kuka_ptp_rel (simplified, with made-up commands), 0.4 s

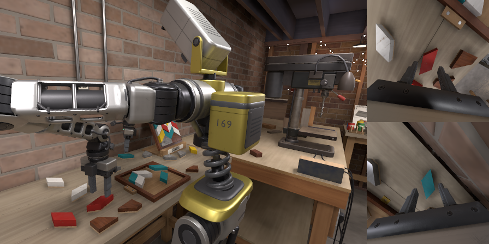R joints 79 7 -95 44 -91 72 -21, 592 -64 63, 7 10 -99, 84 -54 0, 51. L joints 95 68 -125 133 -110 67 -3, 291 254 62, 0 -1 -100, -95 -32 0, 51. Torso joints 475. Base. Camera -286 553 439, 60 -78 -20, -79 -62 4

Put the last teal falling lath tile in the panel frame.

R: PTP_REL {A1 -3.15, A2 -2.53, A3 -0.35, A4 -5.63, A5 -0.40, A6 -2.69, A7 -2.97}
